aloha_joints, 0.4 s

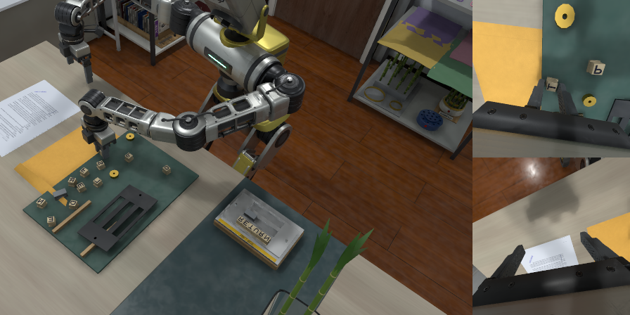R joints 97 87 -93 115 -88 94 -150, 350 -400 121, 0 0 -100, 3 100 0, 110. L joints 81 -14 -90 54 -99 86 -112, 456 -127 28, 0 0 -100, 0 100 0, 27. Torso joints 301. Base. Camera 846 677 1075, -52 -38 -77, -70 70 13
[1.406, -0.240, -1.571, 0.941, -1.722, 1.506, -1.956, 0.25, 1.702, 1.513, -1.621, 2.004, -1.530, 1.639, -2.619, 1.00, 0.301, 0.000, 0.000, 0.000]

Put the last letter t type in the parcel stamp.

[1.415, -0.239, -1.566, 0.946, -1.717, 1.514, -1.953, 0.12, 1.701, 1.513, -1.621, 2.005, -1.530, 1.639, -2.619, 1.00, 0.301, 0.000, 0.000, 0.000]
